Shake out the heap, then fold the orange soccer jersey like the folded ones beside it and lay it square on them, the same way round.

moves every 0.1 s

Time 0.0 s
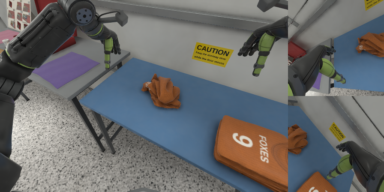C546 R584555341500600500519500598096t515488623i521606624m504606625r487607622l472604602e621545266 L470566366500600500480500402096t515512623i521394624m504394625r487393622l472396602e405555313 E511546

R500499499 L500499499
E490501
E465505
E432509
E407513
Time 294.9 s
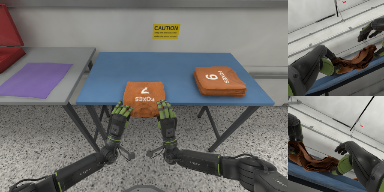C547 R518622345475488596504401488062t515509625i521584626m504587625r488587622l473582611e587614274 L484624346537505593498600495002t517470624i522452625m506452626r488454622l472412610e410620257 E500547

R500500500t500504500i500496500m500495500r500495500
R500500500499499500500t500504500i500495500m500495500r500495500 L500499499500499500500
R499501501499499500500t500504500i500495500m500495500r500495500
R500501501499499499500t500504500i500495500m500495500r500495500
R500500500498499499500t500504500i500495500m500495500r500495500 L500499500500499500500
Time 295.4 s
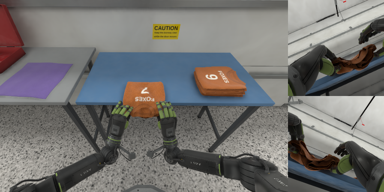C547 R518623345473490596503400491049t515514625i521577626m504579625r488579622l472590609e588614274 L484624346536505593498600495002t517470624i522452625m506452626r488454622l472412610e410621256 E500547

R500500500t500504500i500494500m500495500r500495500
R499500500499499500500t500504500i500494500m500495500r500495500
R499500501498499500500t500504500i500494500m500495500r500495500 L500499500500499500500
R500500501498499499500t500504500i500494500m500495500r500495500
Rt500504500i500494500m500495500r500495500
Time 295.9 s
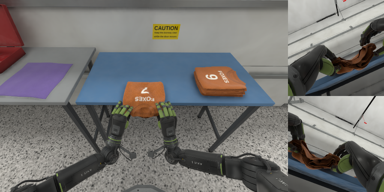C547 R518623346472494596502400494035t515520625i521568626m504572625r488572622l472590609e589613274 L484624346535505594498600495002t517470624i522452625m506452626r488454622l472412610e410621256 E500547

R500500500499500500500t500504500i500494500m500495500r500495500 L501499499500499500500
R500501500498500500500t500504500i500494500m500495500r500495500
R500501499498500499500t500504500i500494500m500495500r500495500
R500500499498500499500t500505500i500494500m500495500r500495500
R500500500t500505500i500494500m500495500r500495500 L500499500500499500500
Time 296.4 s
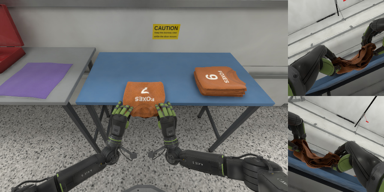C547 R518624346472497596501400497023t515524625i521560626m504565625r488565622l472590609e590613273 L484624346534505594498600495002t517470624i522452625m506452626r488454622l472412610e411621256 E500547

R500500500498500500500t500505500i500493500m500495500r500495500
R500500500t499505500i500493500m500495500r500495500
R500500500498500499500t499505500i500493499m500495500r500495500 L500499499501499500500
Rt500505500i500492498m500495500r500495500
R500500500498500499500t500506499m500494499r499495500 L500499500
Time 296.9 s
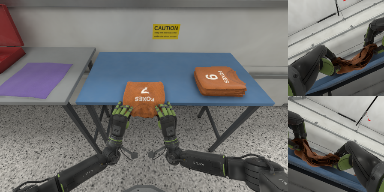C547 R518625346472501596500400501008t515531625i521550626m504557626r488557622l472590609e591613273 L484624346532505595499600496002t517470624i522452625m506452626r488454622l472412610e412622256 E500547

Rt500507500m500494500r499495500
R500500499498500500500t500507499m500495500r500495500
R500500499498500500500t500502499m500495500r500494500 L500499499500499500500
Ri499498499m500494499r500494500 Le502503496
Rt501513496i499494498m500497498
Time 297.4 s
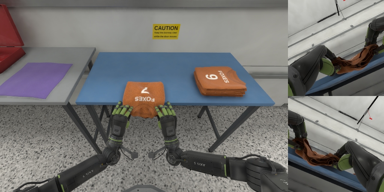C547 R518625346472504596500400504005t515530625i521549625m504550626r487548622l472590609e592612272 L484624346531504595499600496002t517470624i522452625m506452626r488454622l472412610e412622255 E500547

Rt503529490i498487494m500495496l501499500
Rt505541481i498480490m501492494 L500499500
Rt505542479i498477488m501490494l501498500
Rl500498501
Rl500497501
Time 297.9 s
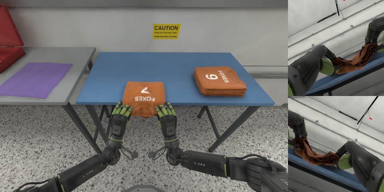C547 R518625346472503596500400504002t515534625i521551626m504551625r487547622l472588610e592612272 L484623346531505595499600496002t517470624i522452625m506452626r488454622l472412610e412622255 E500547

R500498500 L500499500
R500493501498500499500l501500500 L500494501498500501500
R501487502497499498500l500501500 L500488502496500501500
R502483503496499498500 L499484502496500502500
R501481503495499498500l500501500 L499483503496500502500
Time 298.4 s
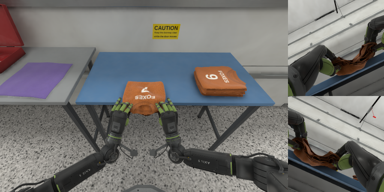C547 R518620347471509595497400509001t515534625i521551626m504551625r487547622l472587610e595610273 L484619347531510594496599490002t517470624i522453625m506452626r488454622l472412610e410621254 E500547

R501479504494499498500 L499481504495500501500
R502477505494499498500 L499480505494500501500
R501477505494499498500e512486505 L499479506494500502500
R500477505494500498500 L499479506494500502500
R500476507493500498500 L500478507493500502500
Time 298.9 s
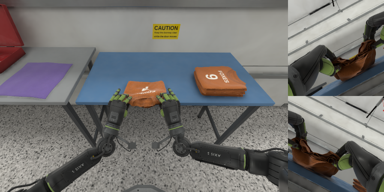C547 R518609350471522593493402521001t515534625i521551626m504551625r487547622l472588610e602603274 L483609350531522593493598479002t516470624i521453625m506452626r488454622l472412610e408621252 E500547

R500475509493500498500 L500477509493500503500
R501475512492500497500 L500474512492500503500
R500474514491500497500 L499473514492500502500
R500474515491499497500e506481513 L500472515491500502500
R499474516491499497500e504479515 L500473516491500503500
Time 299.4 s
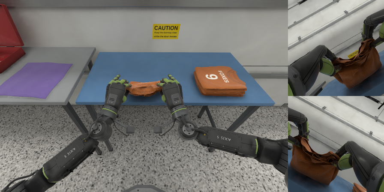C547 R518596358472538588488407536001t515534625i521551626m504551625r487547622l472588610e606595278 L484595358530538588489593464002t516470624i521453625m506452626r488454622l472412610e409620258 E500547

R500474516491500497500e502479516 L500475516491500504500
R500475515491500497500e501479515 L500476516491500503500
R500476515492500497500e500478515 L500477516491500503500
R500476515493500497500 L500476515492500502500
R500477516492500498500 L499477516492500502500
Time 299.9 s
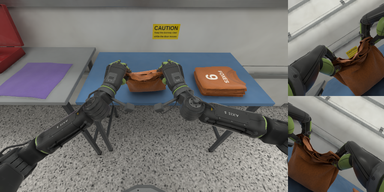C547 R518584366474552581483415550001t515534625i521550626m504551625r487547622l472588610e607584286 L484584366527552581483585450002t516470624i521453625m506453625r488454622l472412610e403606277 E500547

R499478516492500498500 L500478516492500503500
R499478516493500498500 L500477516493500502500
R500478514494500498500 L500478514494500502500
R500477511495500498500 L500478511494500502500
R500478508495500498500e498475510 L500478509495500501500
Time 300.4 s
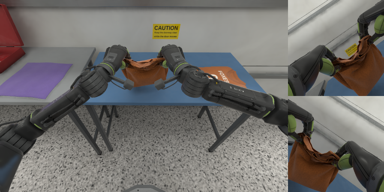C547 R518573374476563574481422560001t515534625i521550626m504551625r487547622l472588610e605572293 L484573374525563573480577440002t517470624i521453625m506453625r488454622l472412610e403592290 E500547

R500477506495500498500 L500476506496500501500
R500477504496500498500 L499476504496500501500
R500476503497500499500 L500475503497500501500
R500476502497500499500 L500476502497500501500e501479511
R500476502497500499500 L500477502497500501500
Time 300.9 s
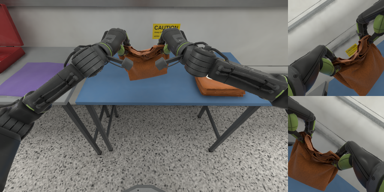C547 R518561376478568569479427565001t515534625i521550626m504551625r487547622l472588610e604560297 L484561376523568569478573435002t517470624i521453625m506453625r488454622l472412610e404582297 E500547

R500477502 L499477502497500501500
R499481501498500499500 L500480501
R499483500498500499500 L500483501499500500500
R500489500 L500490500499500500500
L500495499
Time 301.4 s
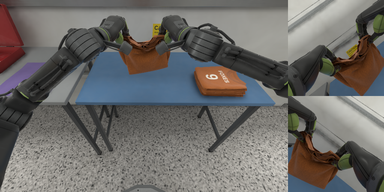C547 R518554377479571567478429567001t515534625i521550626m504551625r487547622l472588610e603554298 L484554377523571567477571433002t517470624i521453625m506453625r488454622l472412610e406575301 E500547

hold
hold
hold
hold
R500498498
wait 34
E498500
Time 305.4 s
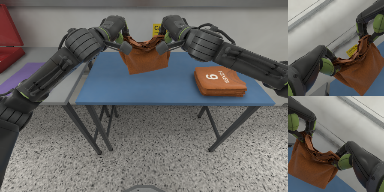C547 R518553377479571567478429567001t515534625i521550626m504551625r487547622l472588610e603554298 L484554377523571567477571433002t516470624i521453625m506453625r488454622l472412610e406574301 E500547

E483500
E456500
E422500
E391500
E369500
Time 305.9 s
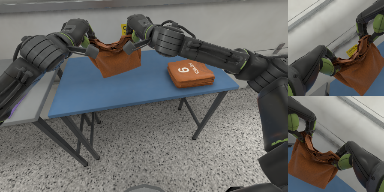C547 R478553377461571559460429559001t515534625i521550626m504551625r487547622l472588610e581554323 L445554367504571571497571429002t516470624i521453625m506453625r488454622l472412610e390574272 E484547

E359500
E360500
E376500
E403500
E439500
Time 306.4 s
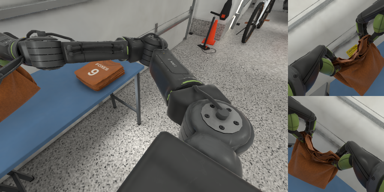C547 R389553328432571520432429519001t515534625i521550626m504551625r487547622l472588610e502554354 L369554299457571556543571444002t516470624i521453625m506453625r488454622l472412610e389574192 E444547

hold
hold
hold
hold
hold
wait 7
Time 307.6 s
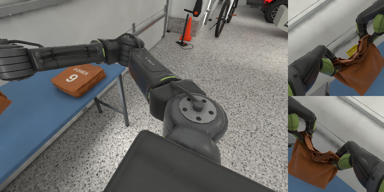C547 R379553315430571513430429512001t515534625i521550626m504551625r487547622l472588610e489554353 L363554285452571552549571449002t516470624i521453625m506453625r488454622l472412610e394575180 E438547

E510500
E534498
E567495
E600492
E626490
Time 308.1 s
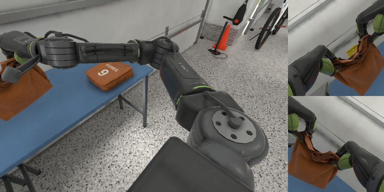C546 R409554347437571533437429532001t515534625i521550626m504551625r487547622l472588610e525554351 L385554323469571563531571437002t516470624i521453625m506453625r488454622l472412610e384575213 E455546

E640488
E642488
E630489
E607492
E573494
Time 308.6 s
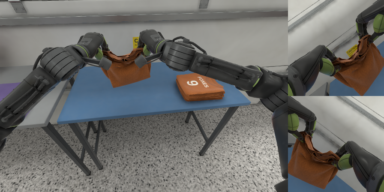C543 R505555377472571565472429565001t515534625i521550626m504551625r487547622l472588610e596555306 L470555374517571569484571431002t516470624i521453625m506453625r488454622l472412610e400576291 E495542

hold
hold
hold
hold
hold
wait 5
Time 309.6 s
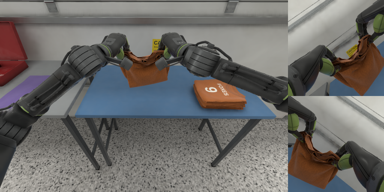C542 R518555376479571567478429567001t515534625i521550626m504551625r487547622l472588610e603556297 L484555376523571567477571433002t516470624i521453625m506453625r488454622l472412610e406576300 E500542

B499497502
B499493504
B498489507
B497485509
B496481512
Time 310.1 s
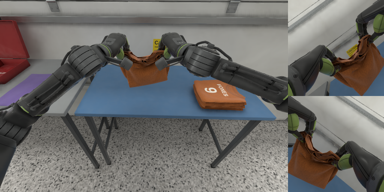C542 R518555376479571567478429567001t515534625i521550626m504551625r487547622l472588610e603556297 L484555376523571567478571433002t516470624i521453625m506453625r488454622l472412610e405576300 E500542

B496477514
B495473516
B495470518
B494467520
B494464522
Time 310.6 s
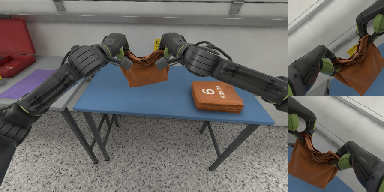C542 R518555376479571567478429567001t515534625i521550626m504551625r487547622l472588610e602556296 L484555376523571567478571433002t516470624i521453625m506453625r488454622l472412610e405576301 E500542

B493460525
B492456527
B492453528
B492450530
B491447532
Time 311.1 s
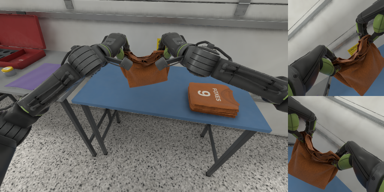C542 R518555376479571567478429567001t515534625i521550626m504551625r487547622l472588610e601556296 L484555376523571567478571433002t516470624i521453625m506453625r488454622l472412610e404576301 E500542

B491444534
B491442536
B490440537
B489438538
B490435539
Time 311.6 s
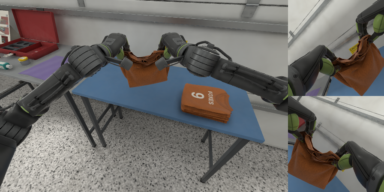C542 R518555376479571567478429567001t515534625i521550626m504551625r487547622l472588610e601556296 L484555376523571567477571433002t516470624i521453625m506453625r488454622l472412610e404576302 E500542

B490434540
B489432541
B489431542
B489429543
B489429543
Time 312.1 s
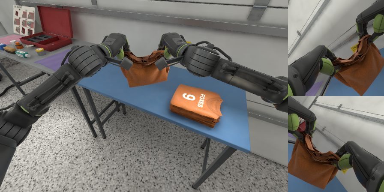C542 R518555376479571567478429567001t515534625i521550626m504551625r487547622l472588610e600556296 L484555376523571567477571433002t516470624i521453625m506453625r488454622l472412610e403576302 E500542

B489427544
B489427545
B489427545
B488427544
B488427544
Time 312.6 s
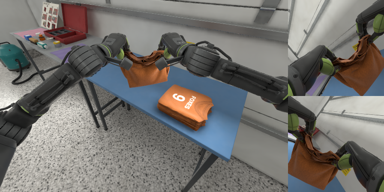C542 R518555376479571567478429567001t516534625i521550626m504550625r487547622l472588610e600556296 L484555377523571567477571433002t516470624i521453625m506453625r488454622l472412610e403576302 E500542

B489427545
B489426545
B489427544
B489429543
B489430542
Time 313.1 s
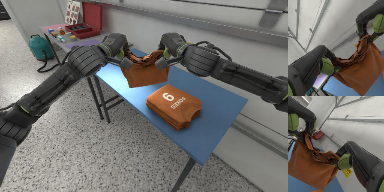C542 R518555376478571567478429567001t516535625i521550626m504550625r487547622l472588610e600556296 L484555377523571567477571433002t516470624i521453625m506453625r488454622l472412610e403576302 E500542

B489432542
B489433541
B490435540
B490436539
B490438538
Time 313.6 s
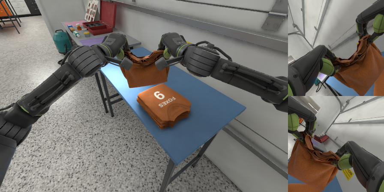C542 R518555376479571567478429567001t516535625i521550626m504550625r487547622l472588610e600556296 L484555377523571567477571433002t516470624i521453625m506452626r488454622l472412610e403576302 E500542

B490441536
B491443534
B491445533
B491448532
B491451530
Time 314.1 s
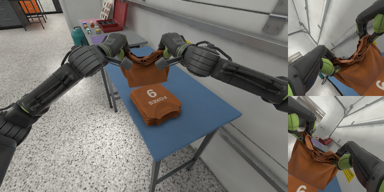C542 R518555376478571567478429567000t516535625i521550626m504550624r487547622l472588610e601556296 L484555376523571567477571433002t515470624i521453625m506452626r488454622l472412610e404576301 E500542

B492454528
Rt504540479 B493457526
B494461524
B494464522
B494467520
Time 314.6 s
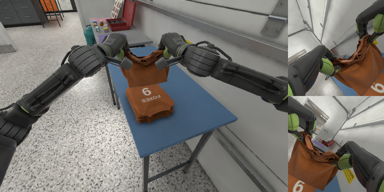C542 R518555376479571567478429567000t516535625i521551626m504550624r487547622l472588610e601556296 L484556376523571567477571433002t515470624i521453625m506452626r488454622l472412610e404576301 E500542

B494471518
B495475515
B496478513
B497482511
B498486509
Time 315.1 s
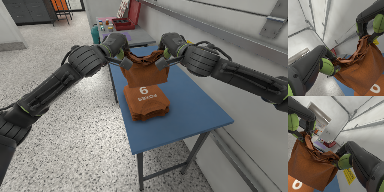C542 R518555376478571567478429567000t516535625i521551626m504549624r487547622l472588610e602556297 L484555376523571567477571433002t515470624i521453625m506452626r488454622l472412610e405576300 E500542

B498491506
B499494503
hold
hold
hold
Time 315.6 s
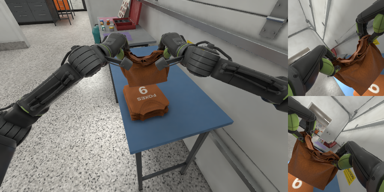C542 R518555376479571567478429567000t516535625i521551626m504549624r487547622l472588610e603556297 L484555376523571567477571433002t515470624i521453625m506452626r488454622l472412610e406576299 E500542

hold
hold
hold
hold
hold
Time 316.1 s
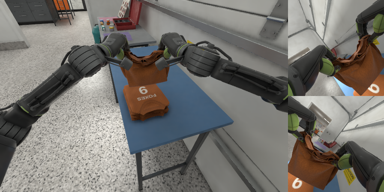C542 R518555376479571567478429567000t516535625i521551626m504549624r487547622l472588610e603556297 L484555376523571567477571433002t515470624i521453625m506452626r488454622l472412610e406576300 E500542

hold
hold
hold
hold
hold
hold
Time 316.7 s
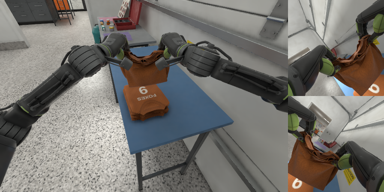C542 R518555376479571567478429567000t516535625i521551626m504549624r487547622l472588610e603556297 L484555376523571567477571433002t515470624i521453625m506452626r488454622l472412610e406576300 E500542

hold
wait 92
R498499506500498500500 L498499504500498500500
R497500514500496500500 L497499509500496500500
R496501519500495500500 L496500513500495500500
R495501520500495500500 L495500514500495500500
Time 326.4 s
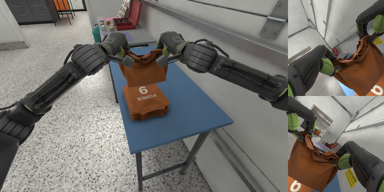C542 R517556382475571566475429566000t516535625i521551626m504549624r487547622l472588610e601556298 L483556380520571568481571432002t515470624i521453625m506452626r488454622l472412610e408576301 E500542

R494501522500495500500 L494500515500494500500
R494501523500494500500 L494499515501494500500
R494501523500494501500 L494499515501494501500
R495501523501494501500e489494508 L494499515500493500500
R495502522501494500500 L495500515500494500500
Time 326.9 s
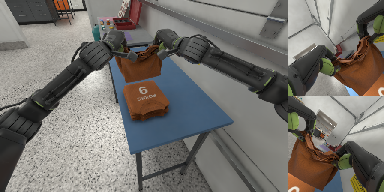C542 R514557393469571563469430564000t517535625i521551626m504549624r487547622l472588610e596554302 L480556388513571570487571430002t515470624i521453625m506452626r488454622l472412610e412576303 E500542

R495502520500495500500 L495500514501494500500
R494503519500496500500 L495501513500495500500
R494503519500496500500 L495502513500495500500
R495505518500496500500 L495503513500495500500
R495506517501496500500 L496505512500495500500
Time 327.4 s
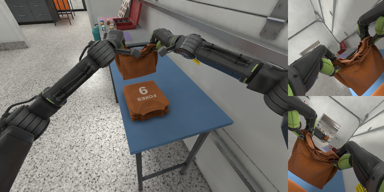C542 R511560406463571560463430561000t517535625i521551626m504549624r487547622l472588610e588549306 L476558397505571570495570429002t515470624i521453625m506452626r488454622l472412610e417576305 E500542

R496507514501497500500 L496505510501496500500
R497507511500498500500 L497506507501497500500
R498509507500499500500 L497508504500497500500
R499510504 L499509502
R499514502500499500500 L500511501500498500500e500502500
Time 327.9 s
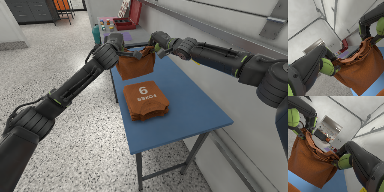C542 R509565412460571559460429559000t517535625i521551626m504549624r487547622l472588610e581544308 L475563401501571571499571429002t515470624i521453625m506452626r488454622l472412610e419578305 E500542

R500514501 L499512500e499504499
R500513501 L498512500500498500500
R499515500 L499512500
R499513500 L500512500
R500511499500499500500 L500509500
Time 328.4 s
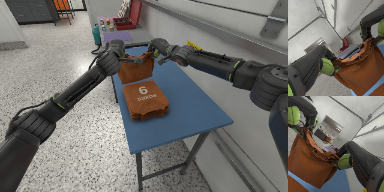C542 R509573413460571558460429558000t517535625i521551626m504549624r487547622l472588610e579548309 L474569402499571571501571429002t515470624i521453625m506452626r488454622l472412610e419581304 E500542

R500505498 L500505499500499500500
R500500498
hold
hold
hold
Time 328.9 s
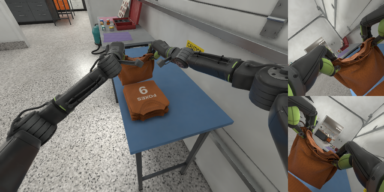C542 R509575414459571558459429558000t517535625i521551626m504549624r487547622l472588610e578547309 L474571402499571571502571429002t515470624i521453625m506452626r488454622l472412610e420582304 E500542

hold
L500498499
L500497499
hold
hold
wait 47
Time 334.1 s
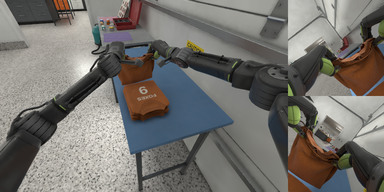C542 R509575414459571558459429558000t517535625i521551626m504549624r487547622l472588610e578547309 L474571402499571571501571429002t515470624i521453625m506452626r488454622l472412610e420581304 E500542

R500501491 L502500493
R503501486 L504501487
R507501483501500501500 L506501484501500501500
R507500481 L507501483
R507502481501500501500 L507503482501500500500
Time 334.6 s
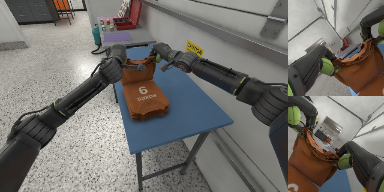C542 R511576407459570559460429557000t517535625i521551626m504549624r487547622l472588610e587560306 L477572396499570572501572430002t515470624i521453625m506452626r488454622l472412610e419584303 E500542

R506502481 L506503482
R506504482501500501500 L506505483501500500500
R506504483502500501500 L506506483502500500500e497506496
R506506483502500501500 L506507483502500500500
R506507483502500502500 L506507483502500500500
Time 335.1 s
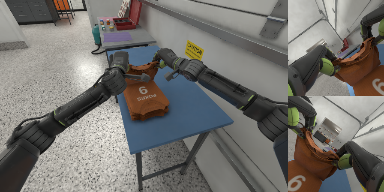C542 R515579398458568561461426555000t517535625i521551626m504549624r487547622l472588610e594572300 L480575387499568574501574432002t515470624i521453625m506452626r488454622l472412610e417588300 E500542

R506507483502500502500 L507508484503500500500
R506507484502500501500 L506508485503500500500
R505506486502500501500 L505507486502500500500
R504505489502500502500 L504506488502500500500
R502503493 L502503493
